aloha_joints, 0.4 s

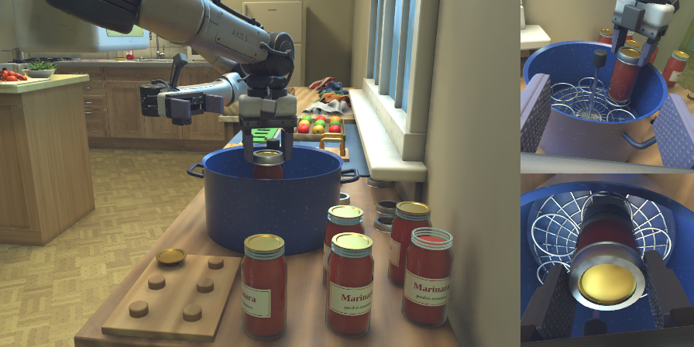R joints 76 54 -100 115 73 -75 136, 441 -248 177, 0 0 -100, -95 -32 0, 58. L joints 51 15 -121 131 -55 -93 -89, 274 -58 231, 82 -57 0, -57 -82 0, 86. Torso joints 407. Base. Camera 535 -1065 378, -13 95 -28, 99 13 0
[0.890, 0.270, -2.119, 2.291, -0.953, -1.620, -1.555, 0.92, 1.333, 0.936, -1.739, 2.011, 1.278, -1.311, 2.375, 0.61, 0.407, 0.000, 0.000, 0.000]

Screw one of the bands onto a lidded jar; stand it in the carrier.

[0.888, 0.281, -2.127, 2.299, -0.968, -1.623, -1.554, 0.92, 1.316, 0.931, -1.742, 1.997, 1.262, -1.298, 2.374, 0.50, 0.407, 0.000, 0.000, 0.000]
